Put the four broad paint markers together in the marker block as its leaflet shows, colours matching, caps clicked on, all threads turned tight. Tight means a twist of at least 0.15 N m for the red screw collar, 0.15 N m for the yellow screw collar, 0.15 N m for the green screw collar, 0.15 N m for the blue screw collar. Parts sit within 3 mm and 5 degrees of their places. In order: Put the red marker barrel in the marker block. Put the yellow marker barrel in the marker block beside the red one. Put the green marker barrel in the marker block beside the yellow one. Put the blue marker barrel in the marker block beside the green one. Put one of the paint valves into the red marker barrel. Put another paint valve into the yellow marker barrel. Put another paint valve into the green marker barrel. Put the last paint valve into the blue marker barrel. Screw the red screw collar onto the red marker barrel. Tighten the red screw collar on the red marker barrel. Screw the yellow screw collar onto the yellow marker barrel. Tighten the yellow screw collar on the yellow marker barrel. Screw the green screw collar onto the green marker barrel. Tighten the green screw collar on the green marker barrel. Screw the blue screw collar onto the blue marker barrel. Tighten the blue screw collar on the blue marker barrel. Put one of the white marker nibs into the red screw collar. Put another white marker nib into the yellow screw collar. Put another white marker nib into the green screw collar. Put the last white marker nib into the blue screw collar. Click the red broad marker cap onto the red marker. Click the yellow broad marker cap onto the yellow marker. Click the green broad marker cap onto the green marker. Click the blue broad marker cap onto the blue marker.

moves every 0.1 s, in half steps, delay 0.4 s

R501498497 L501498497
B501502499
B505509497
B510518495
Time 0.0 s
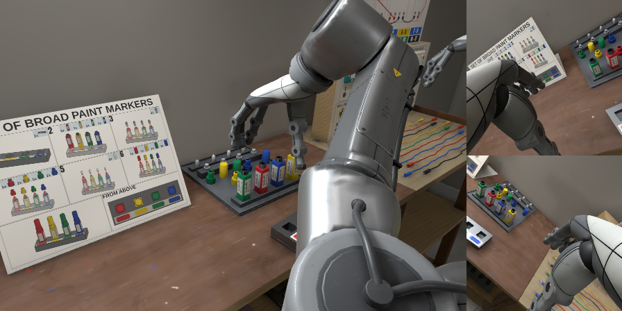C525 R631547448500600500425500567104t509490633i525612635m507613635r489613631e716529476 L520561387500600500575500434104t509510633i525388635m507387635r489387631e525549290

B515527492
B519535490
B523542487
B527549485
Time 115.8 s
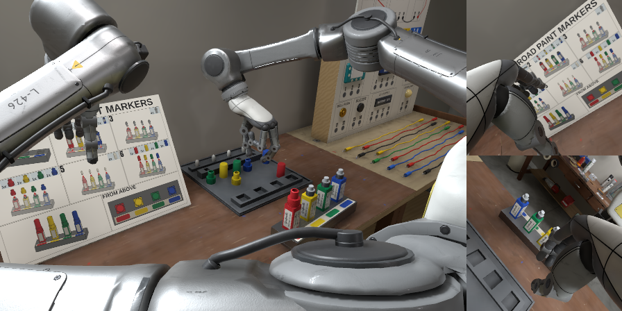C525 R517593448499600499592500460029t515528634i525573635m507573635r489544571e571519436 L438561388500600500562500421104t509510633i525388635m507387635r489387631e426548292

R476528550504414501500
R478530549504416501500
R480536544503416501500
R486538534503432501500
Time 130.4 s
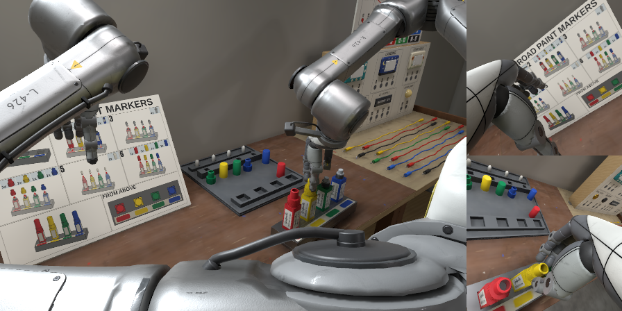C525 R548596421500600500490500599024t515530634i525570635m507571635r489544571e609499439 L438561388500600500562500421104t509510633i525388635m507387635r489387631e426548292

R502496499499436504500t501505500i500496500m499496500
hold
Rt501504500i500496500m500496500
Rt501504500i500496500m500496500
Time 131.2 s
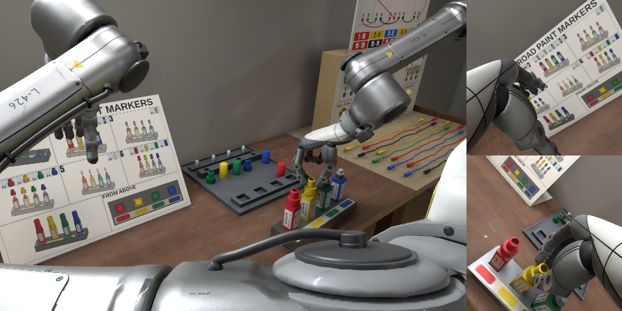C525 R548596421500600500416500554013t516536634i525565635m507566635r489544571e639500435 L438561388500600500562500421104t509510633i525388635m507387635r489387631e426549292

R499498498500502500500t501515495i499495498m500495497r500500497
R499498498500504500500t502517494i499492498m499492496r500500497
R501498497500504500500t501516494i499491497r500500497
R502500499500514500500t501515495m499492497r500500497
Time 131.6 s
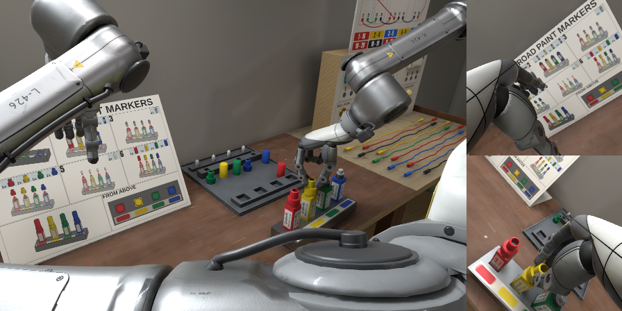C525 R549596421500600500416500554012t516537634i525564635m507565635r489544571e640500435 L439561388500600500562500421104t509510633i525388635m507387635r489387631e426549292

R502500499500552500500t501514495r500500497
R501500497499592498500t501515495r500500497e390496524
R499498496502612499500t501515495i498493498r500501497
R497498497502616499500t501515495r500501497e351504514
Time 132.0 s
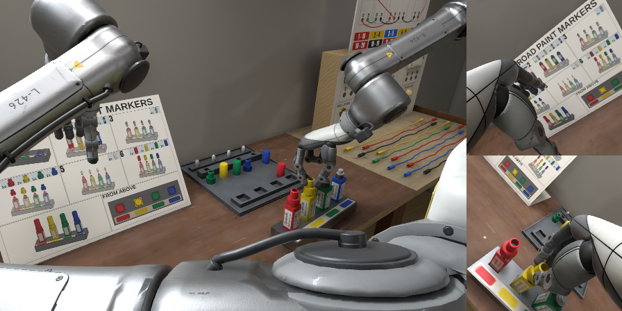C525 R548596422500600500421500561009t517539634i526563635m506565635r489544566e638500436 L439561388500600500562500421104t509510633i525388635m507387635r489387631e426549292

R499500498501616497500t501515495r500501497
R501500497501616497500t501515495
R503500497501616497500t501515495i499492497r500501498e404526501
R503500497499616498500t501515495
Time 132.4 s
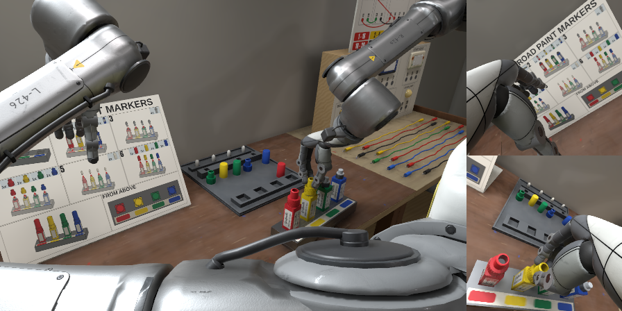C525 R548596421499600499477501597009t517539634i525564635m506564635r489545563e615500440 L438561388500600500562500421104t509510633i525388635m507387635r489387631e426549292

R502500499499614498500t501515495r500502499
R502500499499614498500t501515495e473532507
R502500499499616498500t501515495
R502500499497616499500t500515495
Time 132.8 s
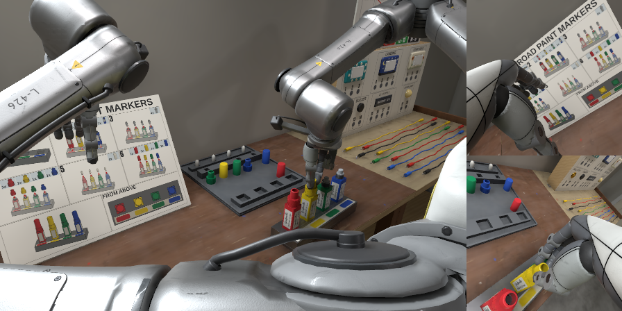C525 R548596421499600500564501577009t517539634i526563635m506564635r489546560e596505440 L438561388500600500562500421104t509510633i525388635m507387635r489387631e426548292

R504500499498616501500t500515495
R504500499498616501500t500515495e534530514
R502498499498616501500t500515495
R502498499499616503500t500515495
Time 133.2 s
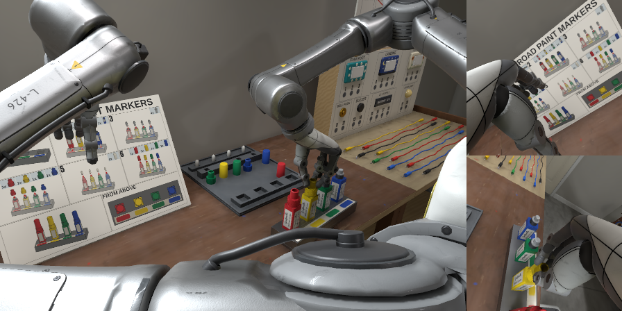C525 R548596421500600501599500515009t517539634i526563635m506564635r489547560e593512442 L438561388500600500562500421104t509510633i525388635m507387635r489387631e426549292

R504500501499616503500t500515495e575514510
R504500501499616503500t500515495
R502500499499616503500t500515495
R502500499499616503500t500515495
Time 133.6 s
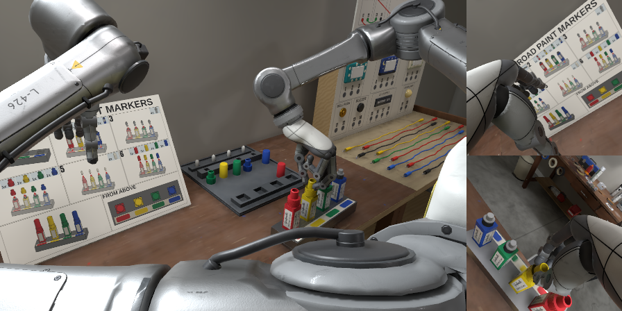C525 R548596421500600501578500437009t517539634i526563635m506564635r489547560e603517445 L438561388500600500562500421104t509510633i525388635m507387635r489387631e426549292

R502498499499616503500t500515495
R502498499499616503500t500515495
R502500499499616504500t500515495e600484472
R502500499499616504500t500515495
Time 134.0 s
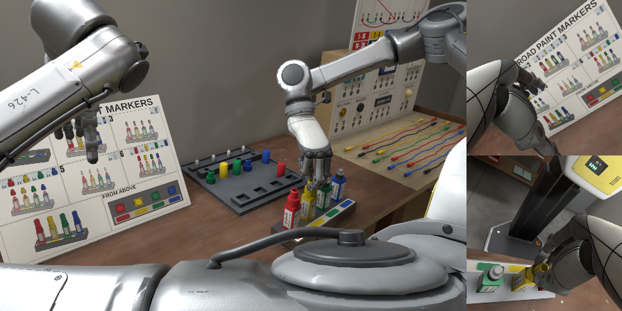C525 R548596421501600501497501400009t517539634i526563635m506564635r489547560e622517445 L439561388500600500562500421104t509510633i525388635m507387635r489387631e426549292

R502498499501616504500t500515495
R501498497501604504500t500511497i499495499m500495498
R501496497499564504500t500503499i500499499m500498499
Rt500499500i500501500m500501500
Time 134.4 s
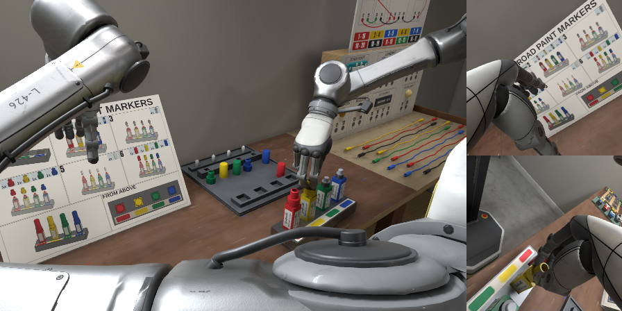C525 R548596421502600500424501435009t517539634i526563635m506564635r489547560e642514440 L439561388500600500562500421104t509510633i525388635m507387635r489387631e426549292

R499498498501500502500
R499498498501486502500i500501500m500501500
R501500497502448499500t500500499i500501500m500501500
R501500497502412499500t500497500i500504500m500504500
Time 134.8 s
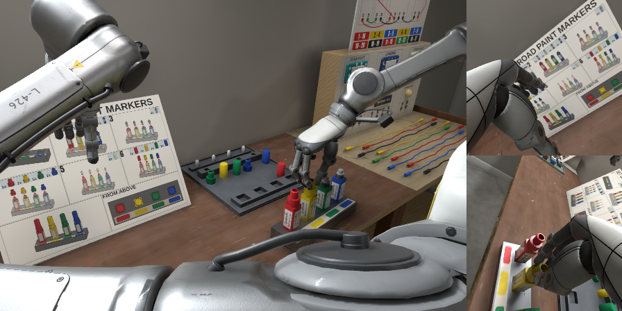C525 R548596421500600500405500468012t516537634i526564635m506565635r489547560e648508435 L438561388500600500562500421104t509510633i525388635m507387635r489387631e426549292

R499500498500392500500t499494500i500506500m500506500r500498504e434540536
R499498498498386501500t499494500i500505500m500505500r500499505
R499498498499384498500m501502500r500499506
R499498496501384497500t500499500r500499506
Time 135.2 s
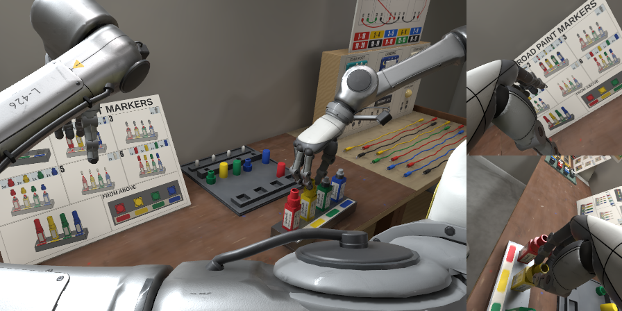C525 R549596421500600501421501439014t516536634i526566635m506567635r489547560e645513439 L439561388500600500562500421104t509510633i525388635m507387635r489387631e426549292

R499498496501384497500r500499505e382506519
R499498496501384497500r500498504
R499498498501384497500r500499503
R499498498501384497500e398492497
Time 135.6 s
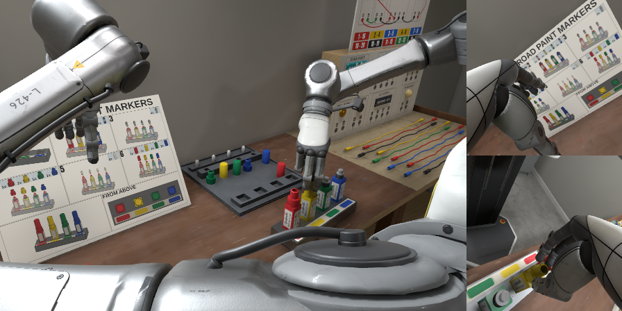C525 R549596421499600500501500400024t515530634i526571635m507571635r489545568e628518445 L439561388500600500562500421104t509510633i525388635m507387635r489387631e426549292

R501498497503384497500
R501498497504384499500
R501498497504384499500e434478485
R502498499504384499500
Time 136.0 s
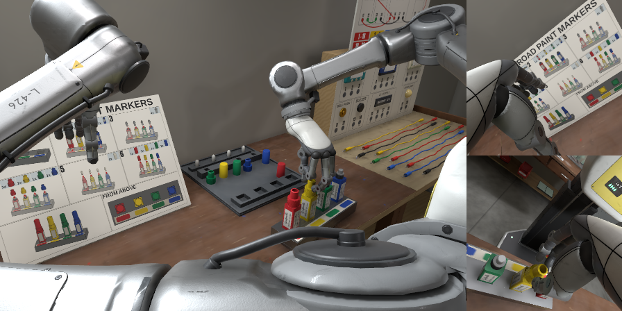C525 R548596421499600499567500426024t515531634i526571635m507571635r489544571e608518446 L438561388500600500562500421104t509510633i525388635m507387635r489387631e426548292

R502498499504384499500
R502498499504384499500e476468484
R502496499504384499500
R502496499502384499500
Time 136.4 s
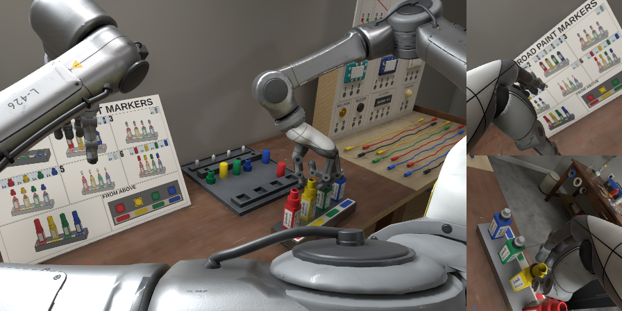C525 R548597421499600499600501499024t515531634i526571635m507571635r489544571e596513443 L438561388500600500562500421104t509510633i525388635m507387635r489387631e426548292

R502496499502384499500
R502498499503384501500e549468497
R502498499503384501500
R503496497501384502500
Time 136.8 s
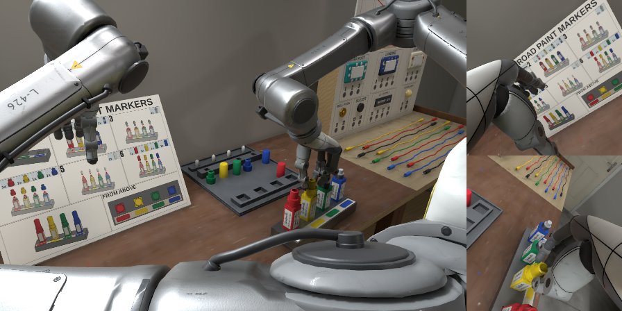C525 R548597421500600499560501580024t515531634i526571635m507571635r489544571e595507441 L438561388500600500562500421104t509510633i525388635m507387635r489387631e426549292

R504496499501384502500e624486494
R504498499501384502500
R504498499501384502500
R504496499501392502500t500501500m500499500e626502475
